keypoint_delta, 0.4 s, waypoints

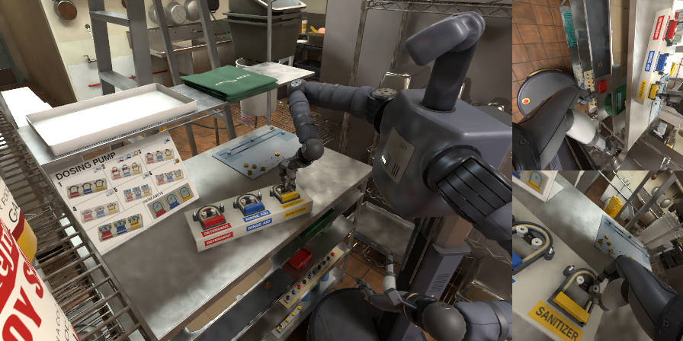R 110 678 922, 1 100 1, -56 0 83, 5, tips 15 32 124, 16 58 125, 7 45 62, -10 43 55, -22 42 51. L 309 669 513, 8 5 100, 51 -86 0, 96, tips 15 12 123, 21 -106 124, 4 -106 125, -13 -107 122, -28 -104 102. Base. Camera 771, -1 56 83, 100 1 0

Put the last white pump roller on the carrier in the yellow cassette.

R499503500497500504502500496t500510497i501492497m500500500r500500500l500500500 L500500500 B500500500
